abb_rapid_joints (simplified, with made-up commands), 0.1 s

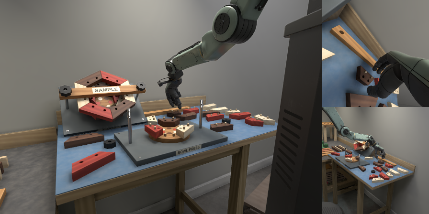R joints -38 26 52 -32 -47 19, 644 333 71, 17 -32 -93, 88 47 0, 54, tips 19 19 149, 30 93 150, 8 93 150, -13 48 79. Torso joints 833. Base. Camera -355 251 281, 96 17 -22, 17 -99 -1
MoveAbsJ [-38.1,26.5,51.6,-32.1,-46.9,18.6], v10, fine, tool0;
g_MoveTo 54.5;
Set_thumb [19.2,19.4,148.6];
Set_index [30.3,92.7,149.9];
Set_middle [8.1,93.2,149.9];
Set_ring [-13.4,48.4,79.4];
Set_torso [832.9];
Set_base [0.0,0.0,0.0];

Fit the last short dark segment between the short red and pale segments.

MoveAbsJ [-37.1,26.5,50.2,-30.1,-43.0,13.3], v80, fine, tool0;
g_MoveTo 54.1;
Set_thumb [19.2,19.2,148.6];
Set_index [30.7,93.2,149.9];
Set_middle [8.1,93.1,149.9];
Set_ring [-13.4,48.4,78.7];
